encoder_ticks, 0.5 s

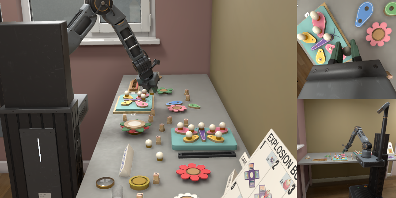R joints 63 35 118 -83 -23 -131, 345 -398 110, 56 -24 -79, -39 -92 0, 24. Torso joints 519. Base. Camera -1394 -434 612, 95 3 -30, 3 -100 -2
2766,2441,3388,1100,1782,556,24,519,0,0,2048

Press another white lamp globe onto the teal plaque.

2663,2450,3463,1346,1779,346,15,519,0,0,2048
